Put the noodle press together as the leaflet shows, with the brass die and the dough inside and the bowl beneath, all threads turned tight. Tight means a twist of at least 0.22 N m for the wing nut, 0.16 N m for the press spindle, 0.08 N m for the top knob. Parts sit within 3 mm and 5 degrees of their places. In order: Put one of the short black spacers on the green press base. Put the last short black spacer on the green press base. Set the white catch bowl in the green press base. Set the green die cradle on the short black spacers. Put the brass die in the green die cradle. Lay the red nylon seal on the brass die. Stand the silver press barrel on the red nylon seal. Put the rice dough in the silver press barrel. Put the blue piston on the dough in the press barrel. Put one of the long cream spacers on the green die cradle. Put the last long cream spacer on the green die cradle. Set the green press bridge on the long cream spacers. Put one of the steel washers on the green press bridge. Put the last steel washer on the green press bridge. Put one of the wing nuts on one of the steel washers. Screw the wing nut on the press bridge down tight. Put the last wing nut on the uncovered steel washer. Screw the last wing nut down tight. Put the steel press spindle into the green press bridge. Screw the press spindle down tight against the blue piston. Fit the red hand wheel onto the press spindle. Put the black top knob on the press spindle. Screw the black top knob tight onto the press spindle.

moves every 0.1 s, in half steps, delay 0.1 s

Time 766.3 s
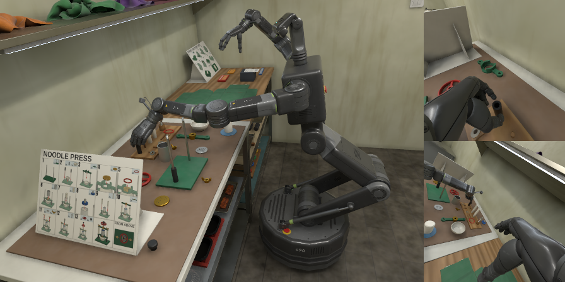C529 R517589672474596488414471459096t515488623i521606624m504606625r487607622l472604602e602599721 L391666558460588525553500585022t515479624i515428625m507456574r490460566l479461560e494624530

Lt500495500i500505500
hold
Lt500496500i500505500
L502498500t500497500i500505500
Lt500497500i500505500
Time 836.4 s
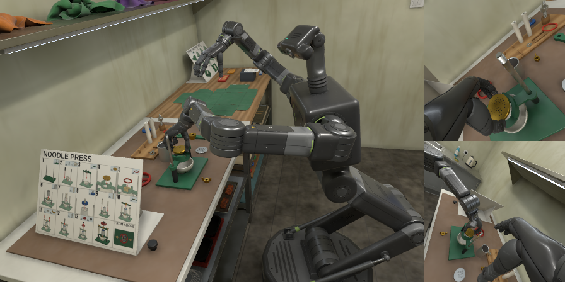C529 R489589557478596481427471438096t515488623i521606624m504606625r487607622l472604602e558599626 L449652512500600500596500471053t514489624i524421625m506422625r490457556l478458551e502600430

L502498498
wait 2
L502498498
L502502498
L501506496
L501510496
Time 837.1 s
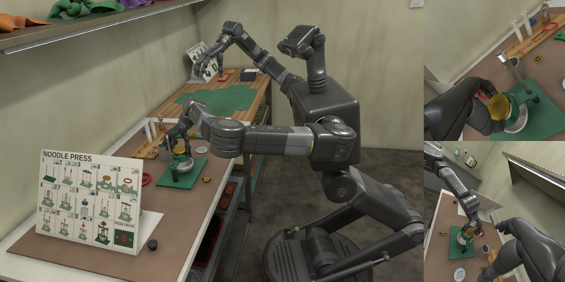C529 R489589557478596481427471438096t515488623i521606624m504606625r487607622l472604602e558599626 L449653512500600500596500471053t514489624i524421625m506422625r490457556l478458551e502600430

L501510496
L502508498498500498500
L502508498
L502508498
L504508497
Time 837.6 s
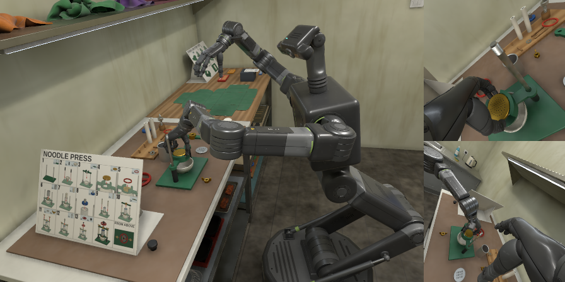C529 R489589557478596481427471438096t515488623i521606624m504606625r487607622l472604602e558599626 L449657511501600498596498471053t514489624i524421625m506422625r490457556l478458551e501602430

L504508497
L502508498
L502508498
L502506498
L502496498
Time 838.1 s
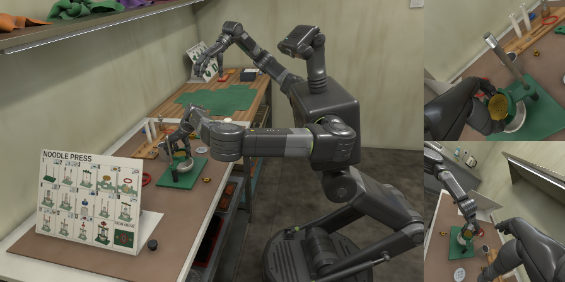C529 R489589557478596481427471438096t515488623i521606624m504606625r487607622l472604602e558599626 L449659511501600499596499471053t514489624i524421625m506422625r490457556l478458551e501604430

hold
hold
hold
hold
hold
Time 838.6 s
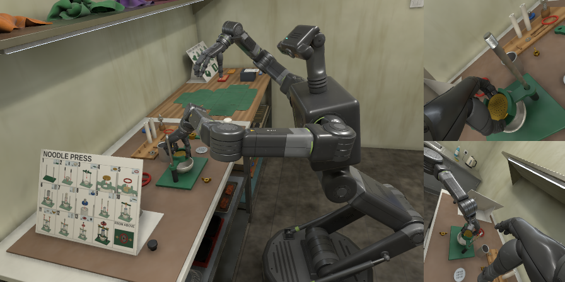C529 R489589557478596481427471438096t515488623i521606624m504606625r487607622l472604602e558599626 L449659511501600499596499471053t514489624i524421625m506422625r490457556l478458551e501604430

L502498498t501489499i500505499m500505499
Lt500496500i500502500m500502500
Lt500501500i500499500m500499500
Lt500501500i500499500
Lt500502500i500498500m500498500
Lt500502500i500497500m500497500
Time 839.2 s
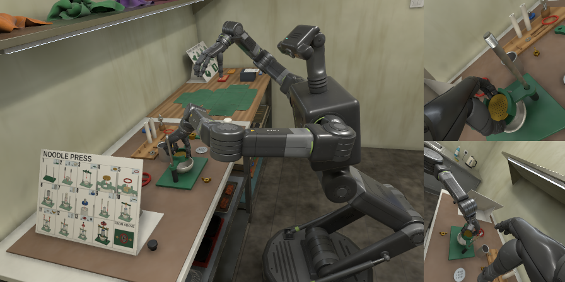C529 R489589557478596481427471438096t515488623i521606624m504606625r487607622l472604602e558599626 L449659511501600499596499471056t514491624i524419625m506420625r490457556l478458551e501604430

Lt500505500i500494500m500494500r500500501l500500501
Lt500503500m500493500r500502503l500502503
Lt501501500m500493500r500501503l501503504
Lm500496500r500502506l500501504
L504496499m500499500r500501504l500500502
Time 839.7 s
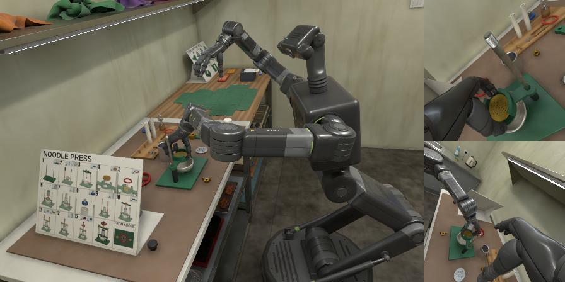C529 R489589557478596481427471438096t515488623i521606624m504606625r487607622l472604602e558599626 L449659511501600499596499471067t514495624i524413625m507413625r490458559l478460554e501604430

Lm500501500r500500504l500500502
Lr500500502
Lr500500502l500500502
Lr500500502
Lr500500502l500500502
Rm500499500
Ri498500500m500488501r500493501l500499501 Ll501500501
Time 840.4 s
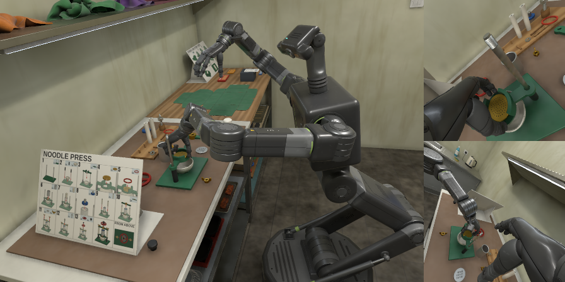C529 R489589557478596481427471438096t515488623i521606624m504606625r487607622l472604602e558599626 L449659511501600499596499471066t515494624i524413625m507412625r490459566l478460559e501604430

Ri496500500m500457488r500467498l502482507 Ll501501501
Ri495500500m501442464r502439474l505451500
Rm502457455r502446453l507438474
Ri498500500m502481466r504470452l505457454
Rl503486462
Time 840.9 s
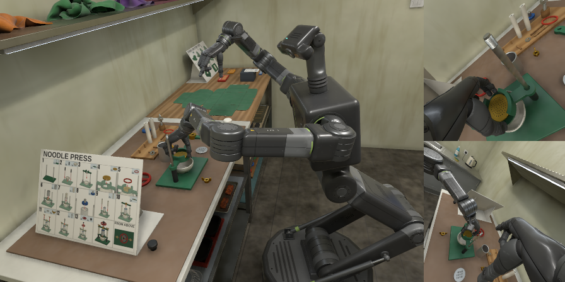C529 R489589557478596481427471438072t515488623i516604624m505546586r490542586l477544591e558599626 L449659511501600499596499471066t515494624i524413625m507412625r490459566l479461560e501604430

Rm500498493r500499491l501500481
Rm500500495r500501495l501500493
R495508505500502500500t500505501i500495501m500500497l501500496 L504486497
R476530517500506498500t500510502i500490502l500500498 L508458497
R460552532501514496500t500512501i500488501r500500499 L523434491502502502500
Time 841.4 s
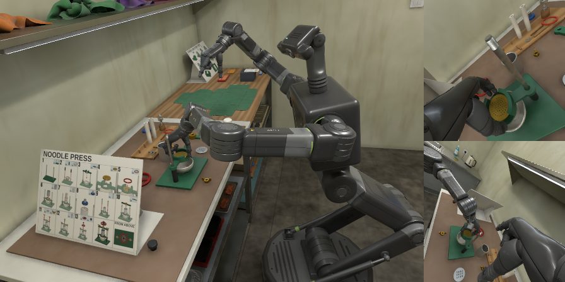C529 R488591557478596481427471439067t515491624i515602625m506544574r490540567l479539560e558599626 L450657511501600499596499471066t515494624i524413625m507412625r490459566l479461560e501603430

R449566541501522494500t500511499i500487495 L550422479503506506500
R445576544501528492500t500510494i500489491 L567420460503512508500e523454432
R445578544501528492500t500511488i500488484 L569420442503516510500e531454417
R445578544501528494500t501511484i501489487 L559424429503518510500
R443580544501530492500t501510488i501490492 L551426418505518509500
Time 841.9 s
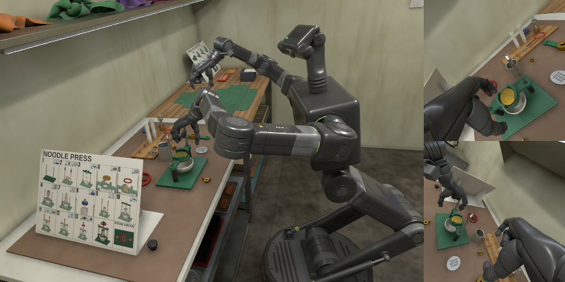C529 R474610569481597486414477455036t516510616i516580612m506544575r490540566l479539560e559605627 L462638503494600502593506463066t515494624i524413625m507412625r490459566l479461560e506593417

R443582544501530492500t501512493i501490498 L542428411505518509500
R443578544499528492500t500510497i501490499 L538432408505518507500
R444580546499528494500t501511499i501495500 L536432406505518507500
R446580546499530494500i501495500e481510495 L533432405505516507500e570504406
R446580546499530494500t501505500e477508491 L531432403505518509500e575510413
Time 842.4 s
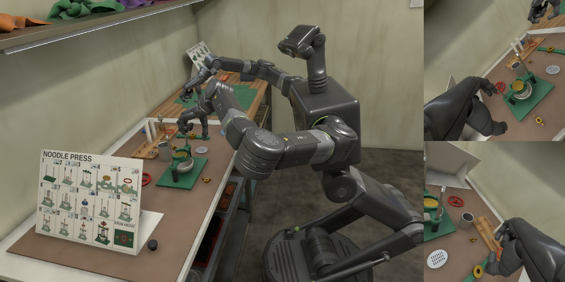C529 R459631581485598490404483479014t517527606i517567608m506544574r490540566l479539560e557610627 L472620480486599508585516449066t515494624i524413625m507412625r490459566l479461560e519591391

R444578546497530492500t500497499i501494498m500500499r500500499l500500499 L529432401507518509500e576516421
R443578544497528492500t500496500i500499500m500500499r500500499l501500500 L529434403507518507500
R442578546497528494500t500501500m500500501r500501500 L529432403507518507500
R442576546497530494500t500506498i500495498m500500499r500500499l500500499 L529432405507516507500
R440576549495530495500t500501500i500501500m500500501r500500501l500500501 L532430407507514507500
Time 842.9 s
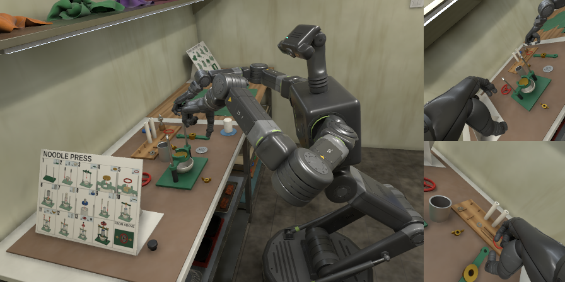C529 R444653594490599490401490505010t518528606i518563608m506543574r490540566l479539559e549613624 L480603456480597516574526438066t515494624i524413625m507412625r490459566l479461560e539596372

R440574549495530495500t500501500 L530436413505512503500
R440574551495528495500t500500501m500500501r500500501l500500501 L526446428502506502500
R446570546497524496500 L517462449
R460562534 L509480477
R476544519e477514481
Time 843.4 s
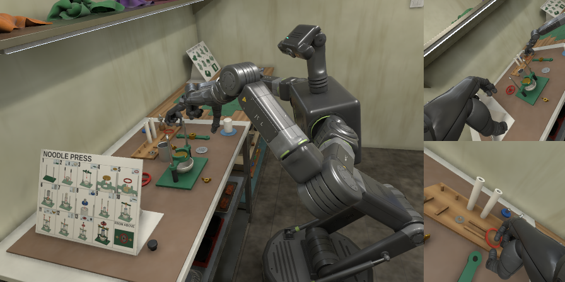C529 R429672606493599488404497528008t518530606i518564608m506543575r490540567l479539560e535619615 L485590438478595521569530434066t515494624i524413625m507412625r490459566l479461560e550599365

R491520507 Le500494502
R498500502 L504498499
hold
hold
hold
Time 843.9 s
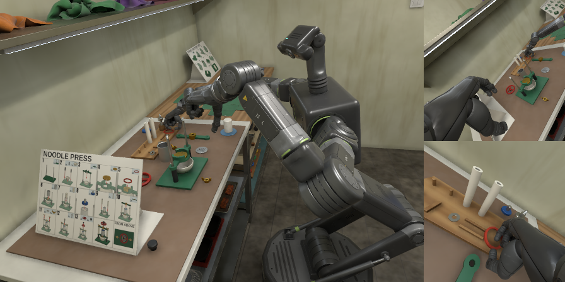C529 R427677608492599488404496529008t518531606i518564608m506543575r490540567l479539560e532621613 L486589438479595521569530434066t515494624i524413625m507412625r490459566l479461560e551599365

hold
R500498498 L500498502
hold
R502498498 L502500502
hold
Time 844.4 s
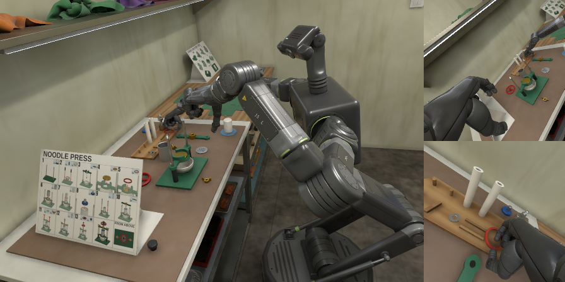C529 R427677607492599488404496529008t518531606i518564608m506543575r490540567l479539560e532621613 L485589438479596521569530434066t515494624i524413625m507412625r490459566l479461560e551598365

R502498500
hold
Rt500499500
R502502500
R502506500
R502510500
R502508500
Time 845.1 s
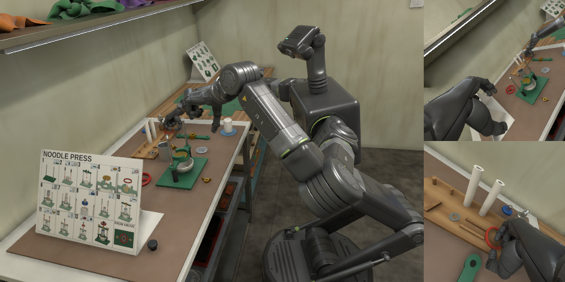C529 R427678607492599488404496529009t518530606i518564608m506543575r490540567l479539560e532622613 L485590438479596521569530434066t515494624i524413625m507412625r490459566l479461560e551599365

R502508502
R502508502
hold
hold
hold
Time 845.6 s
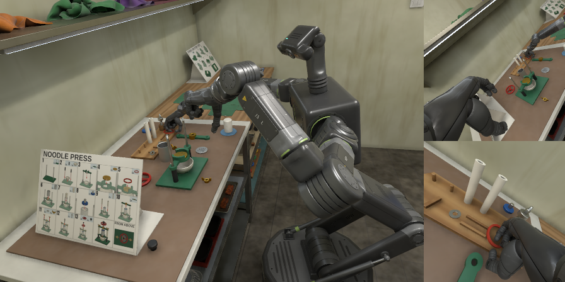C529 R427681608492599488404496529009t518530606i518564608m506543575r490540567l479539560e532623612 L485590438479596521569530434066t515494624i524413625m507412625r490459566l479461560e551599365

R502498500
Rt500503500i500497500
Rt500505500i500495500
hold
Ri500495500
Ri501495500
Rt500501500i501495500
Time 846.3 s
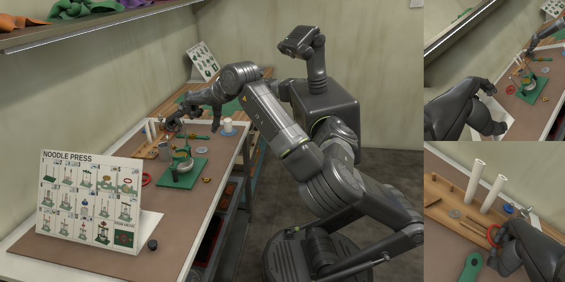C529 R427681608492599488404496529001t518535606i518558608m506543574r490540567l479539560e532623612 L485590438479596521569530434066t515494624i524413625m507412625r490459566l479461560e551599365

Rt500502500i501495500
Rt500503500i500495500
Rt500503500
Rt500500499i500499499r500500499
Rt501503497i501497497m500500497r500500497l500500498
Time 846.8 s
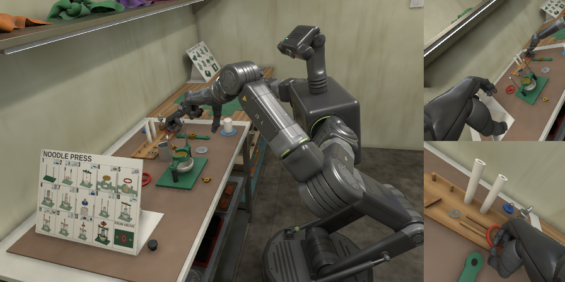C529 R427681608492599488404496529000t517536607i519553609m506543574r490540567l479539560e532623612 L485590438479596521569530434066t515494624i524413625m507412625r490459566l479461560e551599365

Rl501500497
Rt501504498i501496498m500500497r500500497
Rt500504499m500500497r500500497l501501497
Rm500500497r500500497
Rm500500497r500500497l500500498
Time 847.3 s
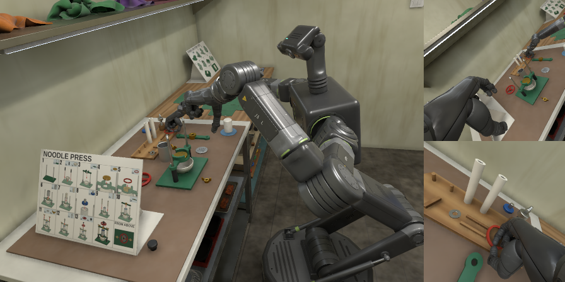C529 R427681608492599488404496529000t518537606i519553608m506543570r490540562l479540556e532623612 L485589438479596521569530434066t515494624i524413625m507412625r490459566l479461560e551599365

Rt500502500m500500497r500501497l500500498
Rt500501500i500497498m500501498r500501498l500501498
R502488500r500501500l500501500
R502472500t500502499m500500501
R512460486
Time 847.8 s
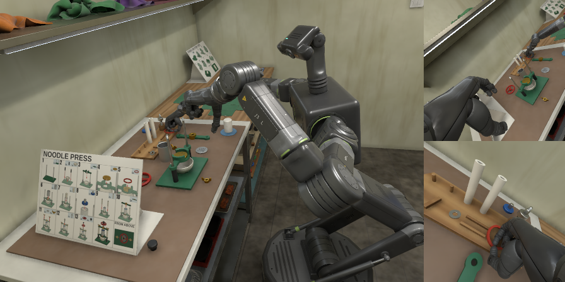C529 R427680608492599488404496529000t518536606i519552608m506544567r490541559l479541554e532623613 L485590438479596521569530434066t515494624i524413625m507412625r490459566l479461560e551599365

R529456462
R546458437
R558460423
R565462414500502498500e529478520
R567464412502506498500t500503499e518478512
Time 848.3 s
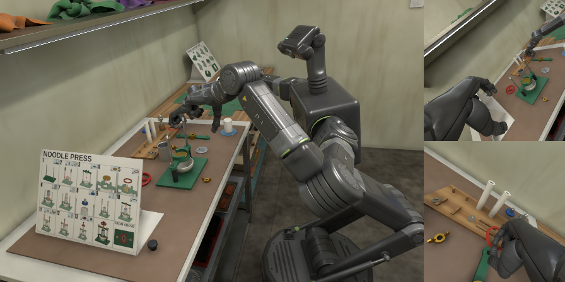C529 R437669594492599489404495529000t517536606i519552608m506544568r490541560l478541554e539619618 L486589438479596521569530434066t515494624i524413625m507412625r490459566l479461560e551599365

R564466410503508495500i501496498e509482505
R564468408503508495500m500500499r499501499l500500499e498484498
R564470408503508495500t501504498m500501498
R562472409503510495500i501495497r500501498l500500498
R562470407503510495500m500501498
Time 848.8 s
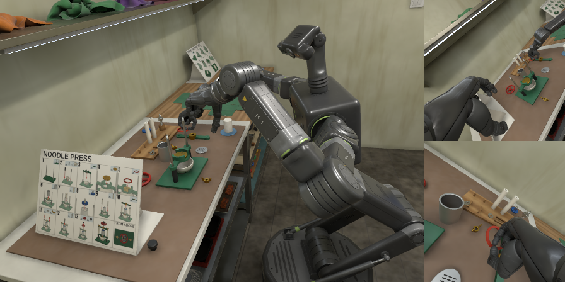C529 R454662571493599492407497536000t517536606i519552608m507544566r490542559l478541554e541614619 L485590438479596521569530434066t515494624i524413625m507412625r490459566l479461560e551598365

R562470407503508495500
R562472405503508495500e455476464
R559474403503508495500e445472451
R557476401503508495500e440470442
R551478400505508493500e434474432
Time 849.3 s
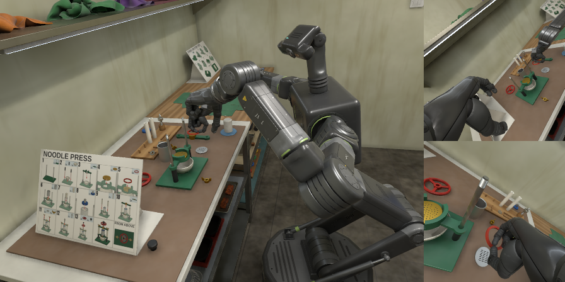C529 R469655547495600496410497543000t518536607i520552608m507545565r490542558l478541552e531609612 L485590438479596521569530434066t515494624i524413625m507412625r490459566l479461560e551598365

R542480395505508493500
R525482392503510495500
R498488397503510495500e439462393
R463492408503508495500e451460396
R433496422502506498500
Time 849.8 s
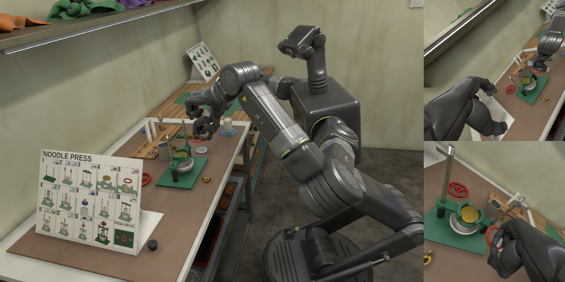C529 R474651521499600500414499550000t518536607i520552608m507545565r490542558l478541552e514602589 L485590438479596521569530434066t515494624i524413625m507412625r490459566l479461560e551598365

R415504439500504498500
R420516459
R442528478
R469528492
R488514500
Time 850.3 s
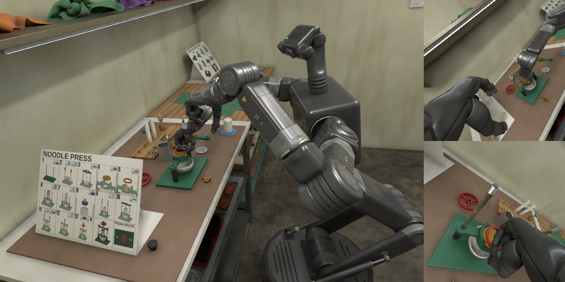C529 R457655508501600500415501553000t518536607i520552608m507545565r490542558l478541552e506602570 L485590438479596521569530434066t515494624i524413625m507412625r490459566l479461560e551598365

Rt500503499i500497498
Rm500499501r500500501l501500501
Rm500499502l501500502
Rr500499502
Rm500500502
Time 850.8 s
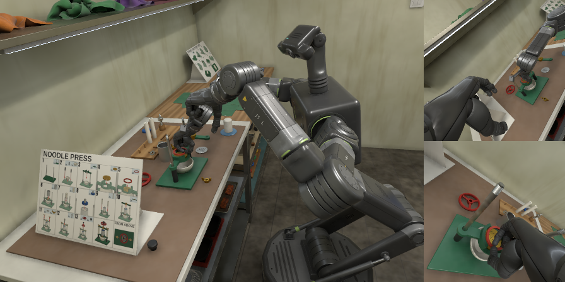C529 R456656508500600500415500553000t517536607i519552608m507544566r490542559l479541554e506604569 L485590438479595521569530434066t515494624i524413625m507412625r490459566l479461560e551598365

R503498504
R503498506
hold
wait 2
R502500502
R500504502
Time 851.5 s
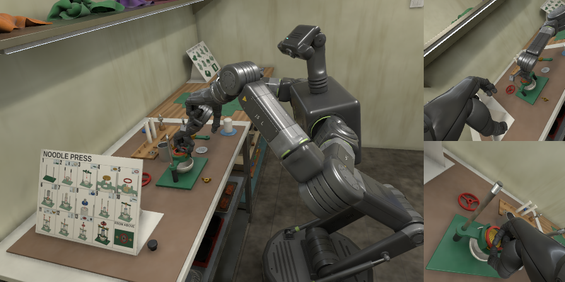C529 R456656508500600500415500553000t517536607i519552608m507544567r490541560l479541554e506604570 L485590438479595521569530434066t515494624i524413625m507412625r490459566l479461560e551598365

R499506504
R497508505
R497508505500500498500
R499510504
R500510502e500498498
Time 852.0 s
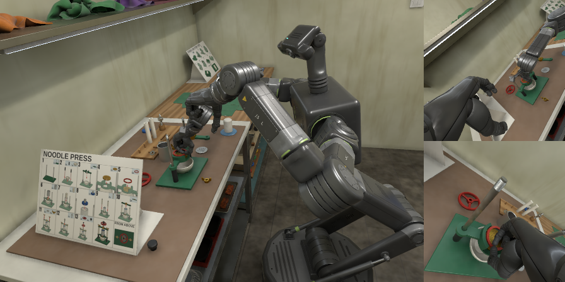C529 R455658509501600500415501552000t517536607i519552608m507544567r490541560l479541554e506605570 L485590438479595521569530434066t515494624i524413625m507412625r490459566l479461560e551598365

R502510502
R502508500
R502504502
R502498502
hold
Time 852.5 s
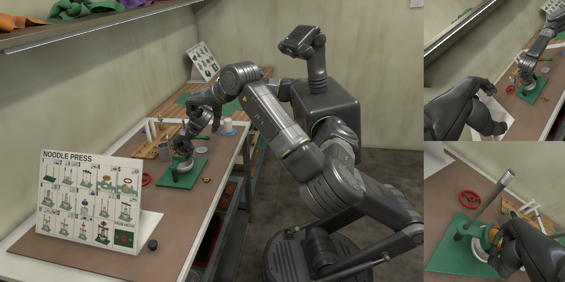C529 R455661509501600500415501552000t517536607i519552608m507544567r490541560l479541554e506605569 L486589438479595521569530434066t515494624i524413625m507412625r490459566l479461560e551598365

hold
hold
hold
hold
Ri500498499
Rt500501500i500499500
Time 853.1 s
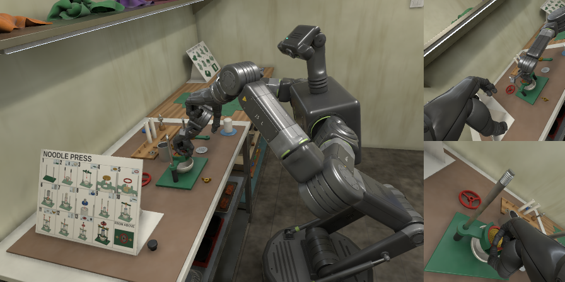C529 R455660509501600500415501552000t517536607i519552608m507544567r490541560l479541554e506605569 L485590438479595521569530434066t515494624i524413625m507412625r490459566l479461560e551598365

Rt500499500i500501500
R502498502
Rt500497500i500502500
Rt500496500i499506500m500500501r500500501l500500501
Rt500494501i499509500m500499503r500499503l500499502
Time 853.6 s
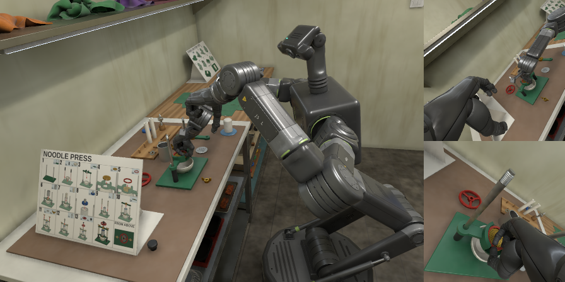C529 R455661509501600500415501552000t517535607i519554608m507544568r490541560l479541554e506605569 L485590438479595521569530434066t515494624i524413625m507412625r490459566l479461560e551598365

Rt500497500m500499504r500498503l500499504
Rm500499504r500499503l500498503
Rm500500504l500499502
Rr500500502l500500502
hold
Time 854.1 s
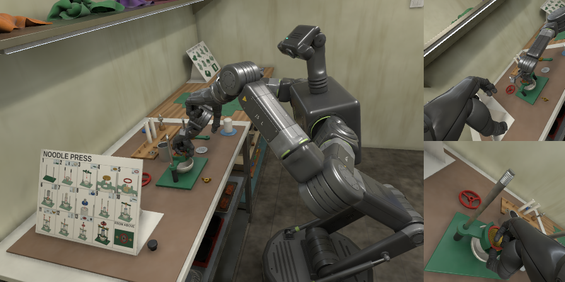C529 R455660509501600500415501552007t517531607i518562608m507543573r490540564l478539558e506605569 L485590438479595521569530434066t515494624i524413625m507412625r490459566l479461560e551598365

Rr500500502
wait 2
R496464503500496500500t500496500i499504500
R488430504500492500500t499491500i498510499
R473406508500484500500t498488501i498515499
R459408514500478500500t497486506i498517507
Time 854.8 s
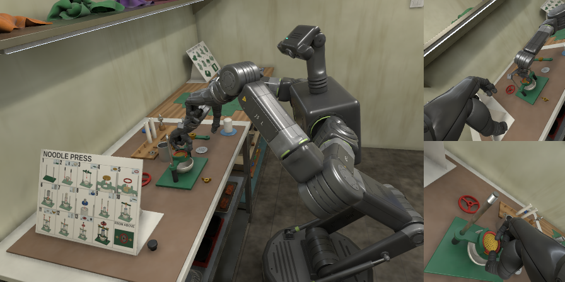C529 R453651509501600500413501549016t517525607i517569608m507543574r490540566l478539560e506602570 L485590438479595521569530434066t515494624i524413625m507412625r490459566l479461560e551598365

R450420531500476502500t498484513i498517516e512466516
R448438550500476502500t499484516i499511516e514476528
R452472573498476500500t501490511e517498550
R454502589498476500500t502495505i500502503e519516562
R457530597498476502500t501499501
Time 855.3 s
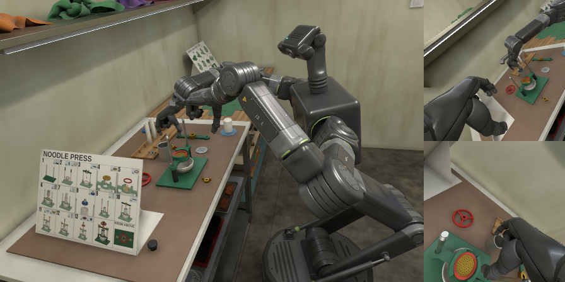C529 R440637521501600500404501529048t515503624i515589625m507543574r490540566l478539560e510596576 L485590438479595521569530434066t515494624i524413625m507412625r490459566l479461560e551598365

R458548591500474502500t501499500
R456562579500474502500t499499500
R457568567500476502500
R466566547498482502500t499500500
R478558529498486502500
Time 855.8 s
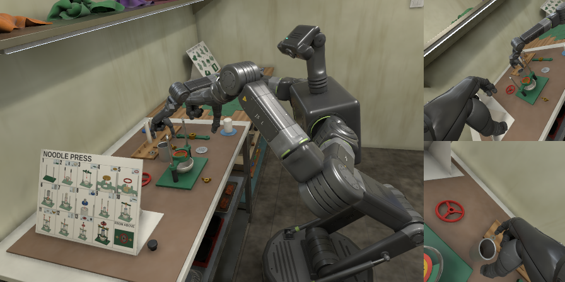C529 R428651541500600501400500507050t515502625i514591626m507543574r490540566l478539560e514606589 L485590438479595521569530434066t515494624i524413625m507412625r490459566l479461560e551598365

R492534513
R499510506
hold
hold
hold
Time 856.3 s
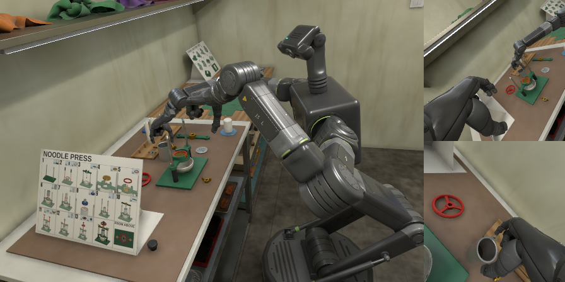C529 R426658544500600500400500503050t515502625i514591626m507543574r490540566l478539560e514611591 L486589438479595521569530434066t515494624i524413625m507412625r490459566l479461560e551598365

hold
hold
R502498500
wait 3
Ri501501500m500500501
Rt500496500i503505500m499501511
Rt500491500i506510500m498514534
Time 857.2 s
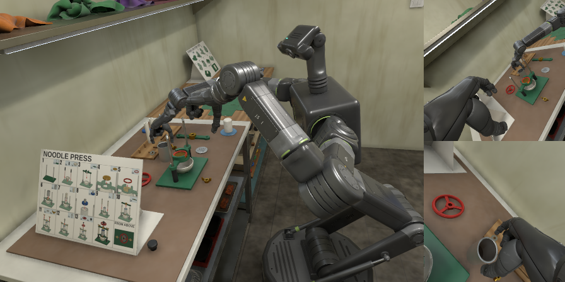C529 R426658544500600500400500503050t515502625i515592626m507543575r490540566l478539560e514611591 L485590438479595521569530434066t515494624i524413625m507412625r490459566l479461560e551598365

Rt500488499i506511499m499544547
Rt500490498i506509498m501558537
Rm502541517
Rm501524501
Rm500510499
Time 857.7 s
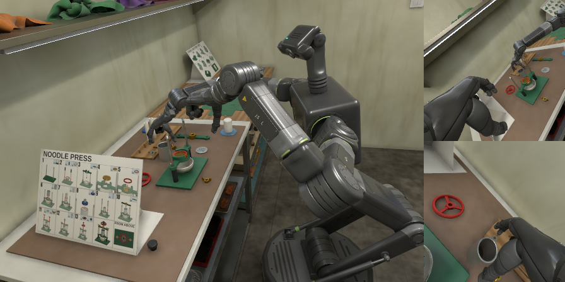C529 R426658544500600500400500503096t515488623i523606624m506598627r490540566l478539560e514611591 L485590438479595521569530434066t515494624i524413625m507412625r490459566l479461560e551598365

hold
hold
hold
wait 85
R502518502t500509502i500491502m500496500e500502500
R502538502i500485502m500490500
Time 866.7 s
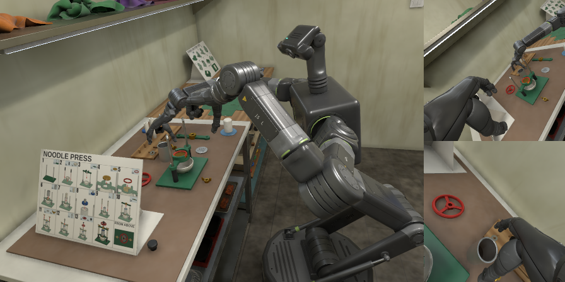C529 R425658543500600500400500503096t515488623i524606624m506606626r490540566l478539560e514611591 L485590438479595521569530434066t515494624i524413625m507412625r490459566l479461560e551598365

R502546502t500508501i500492501m500489500
R502538502t500504500i500496500m500490500
R502522502t500503500i500498500m500496500
Rt500504500i500497500m500497500
Rt500504500
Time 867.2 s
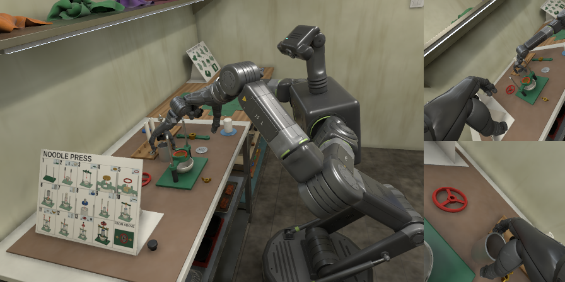C529 R426667544500600500400500503079t515499625i523593626m506593626r490540566l478539560e514615591 L485590438479595521569530434066t515494624i524413625m507412625r490459566l479461560e551599365

Rm500497500r500500499l501500499
Rt500500499m500498500r500501500l501500500
Rt500503500i500497500m500495500
Rt500504500m500495500
Rt500506500i500497500m500495500
Ri500496500m500495500
Rt500504500m500495500
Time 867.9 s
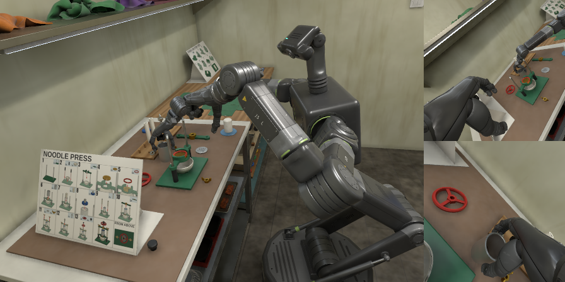C529 R426667544500600500400500503066t515506624i523589626m506586626r491541566l479539560e514615591 L485590438479595521569530434066t515494624i524413625m507412625r490459566l479461560e551599365

Rt500505500i500496500m500495500
Rt500505500i500496500m500495500
Rt500505500i500496500m500499500
Rt500499500i500496500
Ri500496500
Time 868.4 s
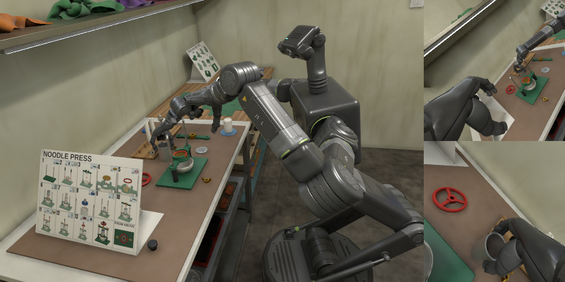C529 R426667544500600500400500503056t515511624i523582626m506581626r491541566l479539560e514615591 L485590438479595521569530434066t515494624i524413625m507412625r490459566l479461560e551599365

Rt500503500i500499500m500497499
Rt501512499i500497499m500494498r500500498l500500498
Rt501519498i500494499m500492498r500500497
Rt501519498i499493499m500492498l500500497
Rt501519497i499491499m500490498r499500497
Rr499500497l501500497
Rr500500497
